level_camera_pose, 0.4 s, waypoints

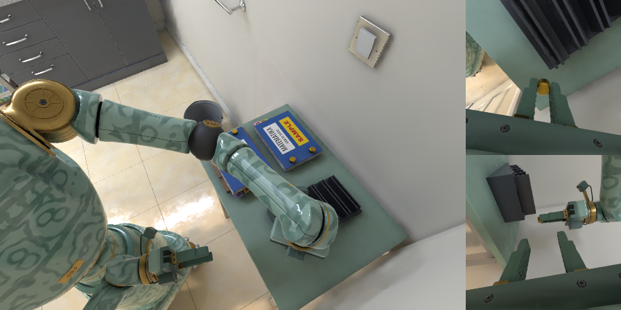R -119 621 103, 98 -2 21, -4 -100 9, 40. L 94 618 118, 1 100 0, 94 -1 -35, 18. Base. Camera 750, -7 85 53, 100 8 0
R470655276598498521496400509040 L524655279501600500594499465018 B500500500

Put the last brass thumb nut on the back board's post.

R470655276598497520496400509040 L516644289500600500591500541000
